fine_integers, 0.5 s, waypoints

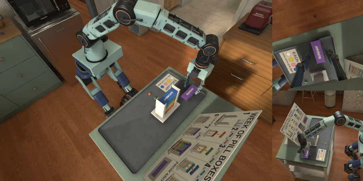R 626 198 58, 0 0 -100, 100 -8 0, 60. Camera 751 -319 717, -44 37 -82, 73 68 -9
62551,19769,5837,23020,21337,-63,5973

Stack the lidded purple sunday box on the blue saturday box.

62637,18989,3685,23019,21340,-56,5975
